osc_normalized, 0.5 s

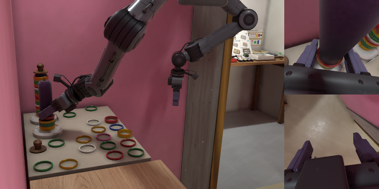R 80 -215 39, 0 0 -100, 0 -100 0, 94. L 558 226 89, 82 0 -57, 0 -100 0, 59. Base. Camera 28 1309 519, 14 -95 -29, -99 -15 3

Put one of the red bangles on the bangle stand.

[0.000, 0.000, 0.000, 0.000, 0.000, 0.000, -1.00, 0.001, -0.003, -0.035, 0.000, 0.000, 0.013, -0.53, 0.000, 0.000, 0.000]
